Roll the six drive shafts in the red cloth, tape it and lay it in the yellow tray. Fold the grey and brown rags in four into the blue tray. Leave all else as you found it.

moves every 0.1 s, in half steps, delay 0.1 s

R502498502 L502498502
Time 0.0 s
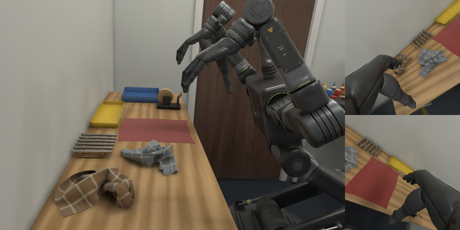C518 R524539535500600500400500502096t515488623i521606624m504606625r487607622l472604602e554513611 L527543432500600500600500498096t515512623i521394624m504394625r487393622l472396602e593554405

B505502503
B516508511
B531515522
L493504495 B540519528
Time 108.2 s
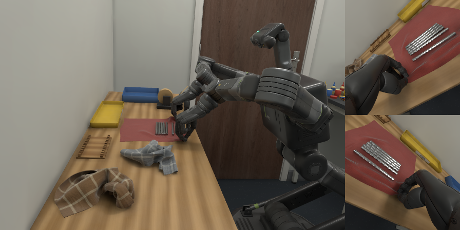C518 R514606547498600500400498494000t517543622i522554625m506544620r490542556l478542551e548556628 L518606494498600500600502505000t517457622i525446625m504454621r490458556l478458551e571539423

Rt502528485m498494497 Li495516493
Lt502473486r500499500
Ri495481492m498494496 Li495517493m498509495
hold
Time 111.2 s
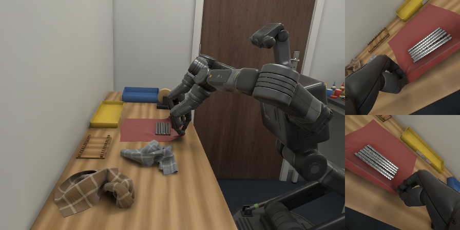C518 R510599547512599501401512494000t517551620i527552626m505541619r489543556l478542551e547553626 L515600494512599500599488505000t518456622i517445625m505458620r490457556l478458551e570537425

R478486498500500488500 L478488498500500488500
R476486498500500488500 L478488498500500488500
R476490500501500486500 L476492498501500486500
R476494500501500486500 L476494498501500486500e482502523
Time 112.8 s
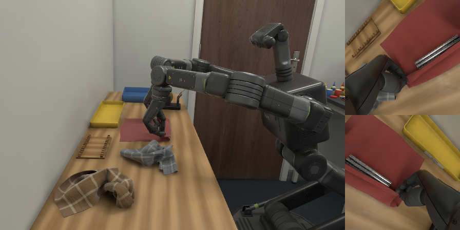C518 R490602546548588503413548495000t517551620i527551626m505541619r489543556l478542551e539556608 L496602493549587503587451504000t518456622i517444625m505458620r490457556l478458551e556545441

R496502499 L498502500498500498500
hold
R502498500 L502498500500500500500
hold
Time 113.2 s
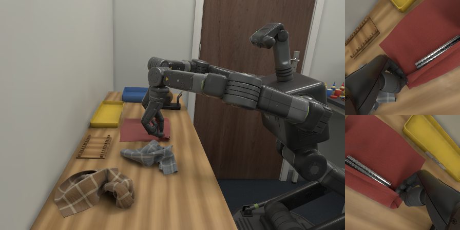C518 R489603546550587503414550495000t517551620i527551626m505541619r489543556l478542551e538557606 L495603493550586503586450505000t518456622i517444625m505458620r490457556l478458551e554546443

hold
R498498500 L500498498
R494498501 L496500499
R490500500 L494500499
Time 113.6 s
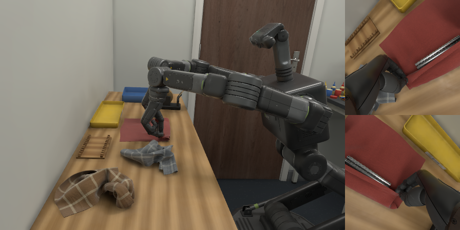C518 R489603546550587503413550495000t517551620i527551626m505541619r489543556l478542551e538557606 L494603493550586503586450505000t518456622i517444625m505458620r490457556l478458551e554546443

R488500500 L492500499
R490500498 L494498499
R492498499 L496498499
hold
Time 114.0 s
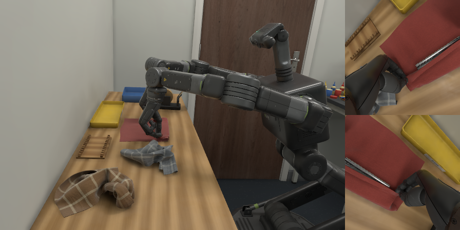C518 R486603546550587503414550495000t517551620i527551626m505541619r489543556l478542551e537557604 L493603493550586503586450505000t518456622i517444625m505458620r490457556l478458551e553547444

hold
hold
hold
hold
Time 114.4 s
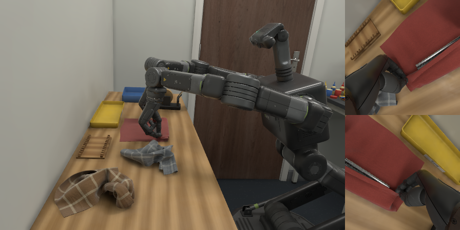C518 R486603546550587503413550495000t517551620i527551626m505541619r489543556l478542551e537557603 L492603493550586503586450505000t518456622i517444625m505458620r490457556l478458551e553547444

hold
hold
hold
hold
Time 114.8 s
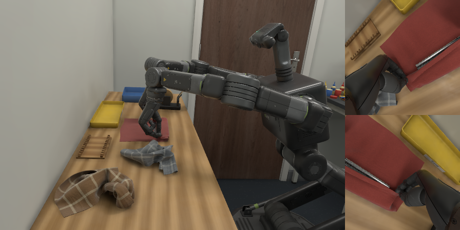C518 R486603546550587503413550495000t517551620i527551626m505541619r489543556l478542551e537557603 L492603493550586503586450505000t518456622i517444625m505458620r490457556l478458551e553547444

Rt502518490i493485493m500498499r500500501 Lt501477488i503518493m500502499r500500501l500500501
Rt500501498i496497497m501509503r500500503l500500502 Lt499493496i505506497m501491503r500501502l501502502
R500496500t498480504i497512500m502518505r501498508l501497505 L500498500t496513502i504492500m501480505r500501505l501501504
Rt498474505i497518501m502521506r500499506l501497507 Lt494520502i501486500m501475505r500502505l500502504
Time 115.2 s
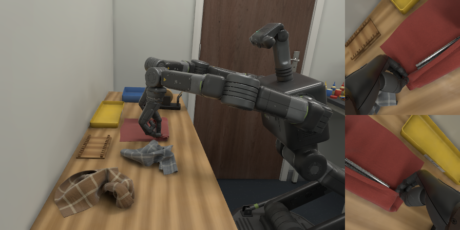C518 R486603546550587503413550495000t517552619i527551625m506543618r490542558l478542552e537557603 L492603493550586503586450505000t521456622i523443626m506455621r490458557l478459552e553547444

R502498500t498467506i497517500m501520507r500499503l501498506 Lt494523503i501486500m500476504l500501503
Rt498479502i498510499m500517503r500500502 Lt498512501i501492500m500488501r500500502
Rt500494500i499504499m499509501r500500502l500500502 Lm500497500r500500502l500500502
Ri500501500 Lt500499500i500501500r500500502
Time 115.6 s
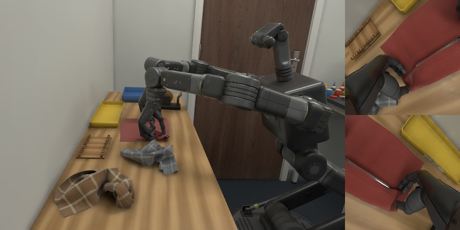C518 R486603546550587503413550495031t515522625i523570625m507566625r490541563l479539559e537557603 L492603493550586503586450505032t515477624i524430625m506429625r490459562l478460556e553547445

Rt500503500i501499501r500500502 Lr500500502
Lr500500502l501500502
R502496500i500499500r500499501 L502496500
R500494500 L500494500
Lr500501501l500501501
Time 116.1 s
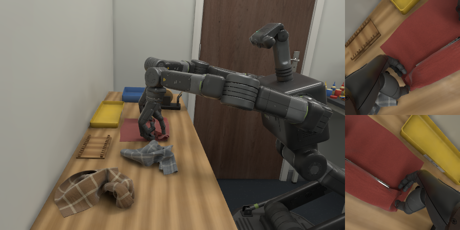C518 R486603546550587503413550495030t515524624i524569626m506569625r490540566l479539560e537557603 L492603493550586503586450505030t515476624i524431625m506431625r490459565l479460559e553547445

R500494500 L500494500
R500496500
R500496500 L500494500
R500496500 L500496498
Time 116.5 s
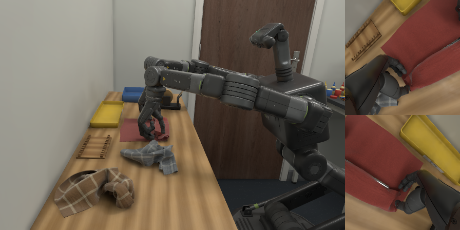C518 R485602546550587503413550495030t515524624i524569625m506569625r490540566l479539560e537557603 L492602493550586503586450505030t515476624i524431625m506431625r490460566l478461560e553547445

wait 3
L502498500
hold
hold
R500494500500500502500 L500494500500500502500
R498490500499500504500 L498490500499500504500
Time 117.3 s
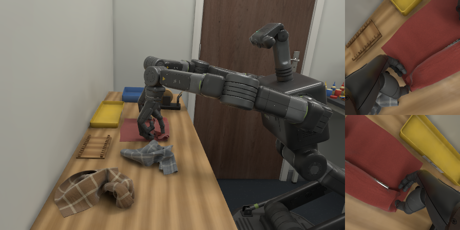C518 R485602546550587503413550495030t515524624i524569625m506569625r490540566l479539560e537557602 L491602493550586503586450505030t515476624i524431625m506431625r490460566l478461560e553547445

R496482499499500506500 L494482501499500506500e503490507
R494478501501500508500 L492476501501500508500e503486507
R487474502500500512500 L486474499500500512500
R482476501499500516500 L480478498499500516500
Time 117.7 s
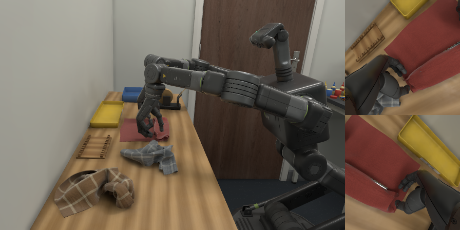C518 R483599546546589503412547495030t515524624i524569625m506569625r490540566l479539560e537555602 L490600493547588503588453505030t515476624i524431625m506431625r490460566l478461560e554544446

R474484499498500520500 L470484499498500520500
R467490500498500524500 L464488499500500524500
R461494501499500528500 L457492500499500528500
R459496501499500530500 L455496500499500530500
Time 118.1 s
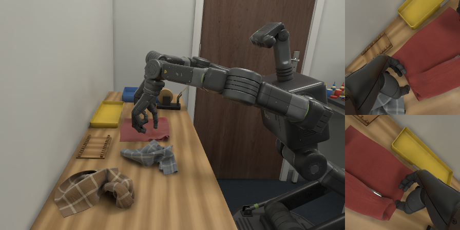C518 R477596545534594502406534494030t515524624i524569625m506569625r490540566l479539560e538554603 L483597492534594502594466505030t515476624i524431625m506431625r490460566l478461560e554543446

R458496498499500530500 L453498500499500530500
R458498498499500530500 L453500500499500530500
R460500499499500528500 L455500500499500528500e499502504
R465500500499500526500 L462498499500500524500
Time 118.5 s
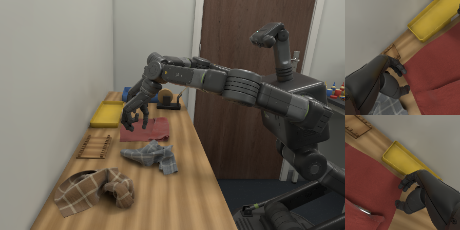C518 R467596545513599501401513494030t515524624i524569625m506569625r490540566l479539560e538554605 L472597492514599500599486505030t515476624i524431625m506431625r490460566l478461560e554544445

R473498501499500518500 L471496501500500520500
R484496501498500512500 L484498501499500514500
R494498501499500506500 L494500499
R500498500
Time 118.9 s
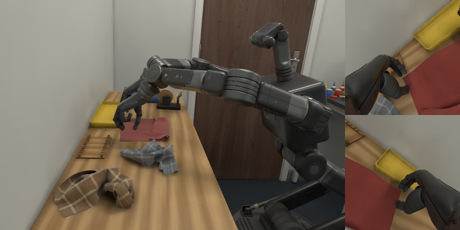C518 R460597545500600500400500494030t515524624i524569625m506569625r490540566l479539560e538555606 L465597492499600500600501505030t515476624i524431625m506431625r490460566l478461560e554544446

hold
hold
R502506498 L502506498
R501518496 L502516498500498502500
R499528496500502502500 L500526498
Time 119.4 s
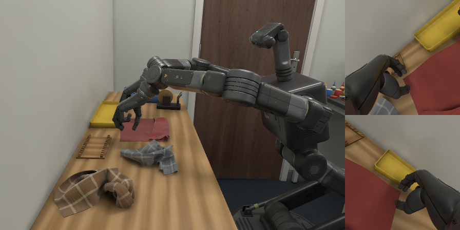C518 R460597545498600500400498494030t515524624i524569625m506569625r490540566l479539560e538556606 L464597492499600500600501505030t515476624i524431625m506431625r490460566l478461560e554544446

R499532496 L500530500
R501528496 L502526500
R502520498 L504520501
R502512500 L502512500
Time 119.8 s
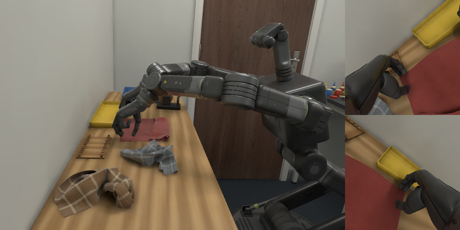C518 R459604544498600500400498495030t515524624i524569625m506569625r490540566l479539560e538559606 L464604492498600500600502506030t515476624i524431625m506431625r490460566l478461560e553547445

R504510501 L502510500
R502508500 L502508500
R502506500 L502506500
hold
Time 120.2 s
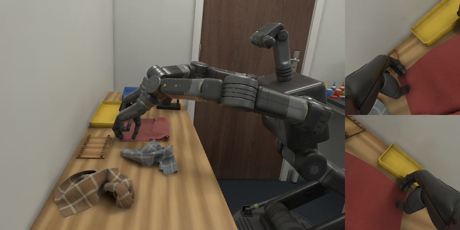C518 R459606544497600500400497495030t515525624i524569625m506569625r490540566l479539560e538560606 L464606492498600500600502506030t514476624i524431625m506431625r490460566l478461560e553548445

hold
Rt500499500 Lt501501500
hold
Rt500502500i500497500m500497500 Lt501497500i500503500m500502500
R504504501t500504500i500495500m500495500 L504504501t500496500i500505500m500504500
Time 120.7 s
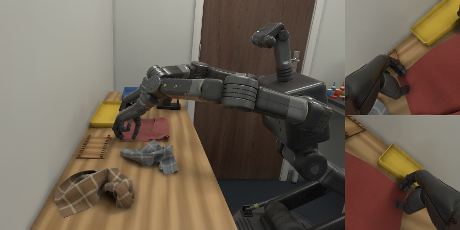C518 R459606544498600500400498495029t515525624i524569625m506569625r490540566l479539560e537560606 L464606492498600500600502506030t515476624i524431625m506431625r490460566l478461560e552548445

L506504501i500505500m500504500
R506504501t501504500i500495500m500495500 L506504499t501495500i500505500m500504500
R506504501m500496500 L506504499m500504500
R506504501t500503500e502496502 L506504499t501496500m500504500
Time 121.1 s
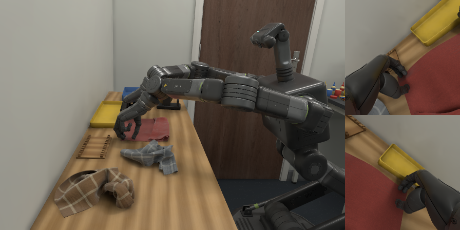C518 R460606544498600500400498495021t515528624i524564625m506564625r490540566l479539560e538560606 L464606492498600500600502506022t514473624i524436626m506435625r490460566l478461560e553548445

R506504501t500503500 L506504499t501499500m499500500
Rt501504499i500497499m500497499 Lt502487497i499507498m500505498r500500499l501499499
Rt502516495i499491497m500492496r500501498l500500498 L504504501t503476492i498513496m499510496r500500497l501500497
Rt503525490i498486495m499487494r500500497l501500497 Lt503475490i498514495m500512495
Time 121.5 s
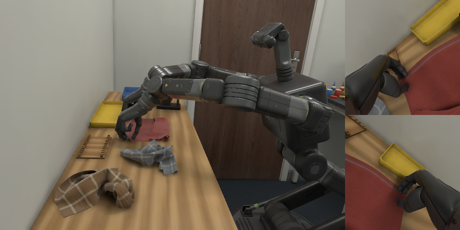C518 R461606544498600500400498495015t515531624i524561625m506561625r490540566l479539560e538559607 L465606492498600500600502506015t515469624i524439625m506438625r490460566l478461559e553548444

Rt502519493i498490497m499491496 Lt501486494i499508497m500507497r500500497l501500497
Rt501509497i499495499m500496499r500500497l501501497 Lt500494498i499505499m500501500r500500497l501499497
Rt500505498i499496499m500498500r500500497 Lt500498500i499503500m500499501
Rt500503500i500497500m500499501l500500498 Lt499500500i499502500m500499501r500500497l500500498
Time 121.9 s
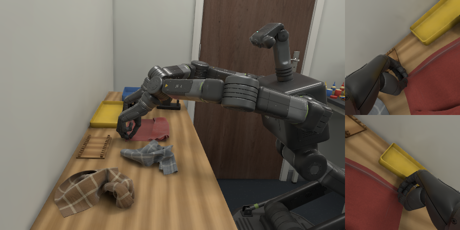C518 R461606544497600500400497495000t516542621i523555623m506553622r490540563l479539557e538559607 L465606492498600500600502506000t517458621i523445624m506446622r490460562l479461556e553548444

Rt500500501i500498500m500500501r500500497l500500498 Lt499501501i500502500m500498502r500500497l500500498
Rl500500498 Lm500499501r500499498
Rt501511496i499493498m500494498r500501498l500501498 Lt501490497i499506498m500504499l500499499
Rt503523489i498487495m499489495 Lt502478490i498512495m499511495r499498500
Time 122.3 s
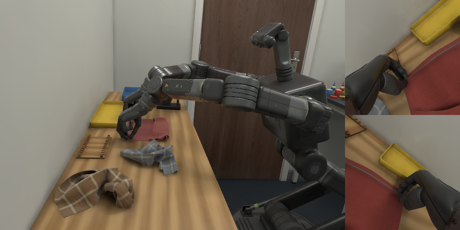C518 R461606544497600500400497495000t516541622i523554624m506553623r490540559l479540554e538559607 L465606492498600500600502506000t516461623i523446624m506444624r490460559l479460553e553548444

Rt503526487i497485494m499488494r500501498l500501499 Lt503473486i497515493m499513493r499499499l500499499
R504502501m499488494r500501498l500501499 Lt503473486l500499499
L504500499r500499498
Rt504526486i497485493m502489494r500501499l500501499 Li496516493m500510495l500499499
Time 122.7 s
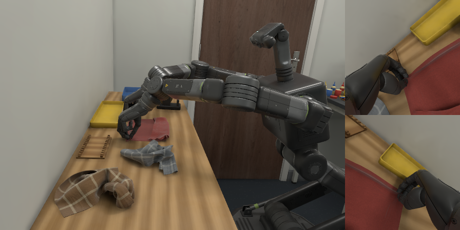C518 R461606544497600500400497495000t516542622i523553624m503550623r490541557l478541552e538559607 L465606492498600500600502506000t517458622i524446624m505449622r490458558l478459552e553548444

R504500503r499501499 Lt503473486
L504500499r500499499
Lt502472485i495517493m498511494
Rr500501499
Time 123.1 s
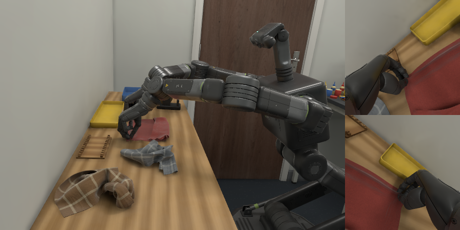C518 R461606544497600500400497494000t515543622i522553624m502550623r490542556l478542551e538559607 L466606492498600500600502506000t517458622i524446625m507449623r490457556l478458551e553548444

Ri497484493
Li502519492
L501502496500498500500
hold
